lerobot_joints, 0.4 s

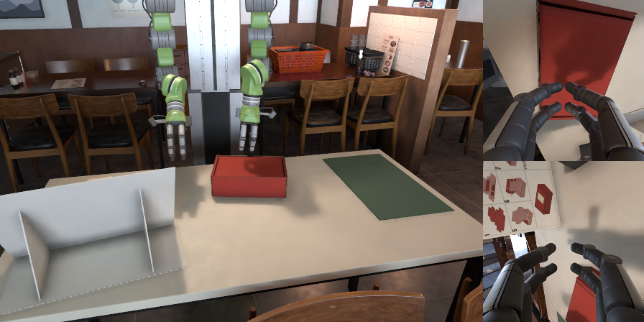R joints -15 -21 34 90 155 67 -10, 569 -95 152, 71 8 -70, -69 -9 -72, 22, tips 19 -19 147, 18 19 146, -18 18 146, -18 -19 146. L joints -6 -23 58 71 144 120 -33, 474 134 133, 13 -10 -99, 99 1 13, 3, tips 19 10 147, 18 -9 146, -18 -10 146, -18 10 146. Torso joints 825. Base. Camera 1591 94 622, -90 2 -44, 2 100 -1
{"right_j1.pos": -14.6, "right_j2.pos": -20.7, "right_j3.pos": 33.7, "right_j4.pos": 89.8, "right_j5.pos": 154.8, "right_j6.pos": 67.2, "right_j7.pos": -9.6, "right_grip.pos": 17, "right_thumb_x.pos": 18.6, "right_thumb_y.pos": -18.6, "right_thumb_z.pos": 146.7, "right_index_x.pos": 18.4, "right_index_y.pos": 19.1, "right_index_z.pos": 146.4, "right_middle_x.pos": -18.4, "right_middle_y.pos": 18.4, "right_middle_z.pos": 146.3, "right_ring_x.pos": -18.4, "right_ring_y.pos": -18.6, "right_ring_z.pos": 146.4, "left_j1.pos": -6.4, "left_j2.pos": -23.3, "left_j3.pos": 57.8, "left_j4.pos": 70.9, "left_j5.pos": 144.0, "left_j6.pos": 120.2, "left_j7.pos": -33.4, "left_grip.pos": 2, "left_thumb_x.pos": 18.7, "left_thumb_y.pos": 9.7, "left_thumb_z.pos": 146.6, "left_index_x.pos": 18.4, "left_index_y.pos": -8.9, "left_index_z.pos": 146.4, "left_middle_x.pos": -18.4, "left_middle_y.pos": -10.0, "left_middle_z.pos": 146.3, "left_ring_x.pos": -18.4, "left_ring_y.pos": 9.6, "left_ring_z.pos": 146.4, "t1.pos": 825.2, "forward.pos": 0.0, "left.pos": 0.0, "turn_left.pos": 0.0}

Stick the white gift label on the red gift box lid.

{"right_j1.pos": -14.6, "right_j2.pos": -20.5, "right_j3.pos": 33.6, "right_j4.pos": 89.6, "right_j5.pos": 154.8, "right_j6.pos": 67.2, "right_j7.pos": -9.6, "right_grip.pos": 17, "right_thumb_x.pos": 18.6, "right_thumb_y.pos": -18.8, "right_thumb_z.pos": 146.7, "right_index_x.pos": 18.4, "right_index_y.pos": 18.6, "right_index_z.pos": 147.0, "right_middle_x.pos": -18.4, "right_middle_y.pos": 18.8, "right_middle_z.pos": 146.4, "right_ring_x.pos": -18.4, "right_ring_y.pos": -18.9, "right_ring_z.pos": 146.3, "left_j1.pos": -6.3, "left_j2.pos": -23.1, "left_j3.pos": 57.7, "left_j4.pos": 70.7, "left_j5.pos": 144.1, "left_j6.pos": 120.1, "left_j7.pos": -33.4, "left_grip.pos": 2, "left_thumb_x.pos": 18.7, "left_thumb_y.pos": 9.2, "left_thumb_z.pos": 146.7, "left_index_x.pos": 18.4, "left_index_y.pos": -9.2, "left_index_z.pos": 146.5, "left_middle_x.pos": -18.4, "left_middle_y.pos": -9.9, "left_middle_z.pos": 146.3, "left_ring_x.pos": -18.4, "left_ring_y.pos": 9.5, "left_ring_z.pos": 146.4, "t1.pos": 825.2, "forward.pos": -6.7, "left.pos": -111.9, "turn_left.pos": 2.4}
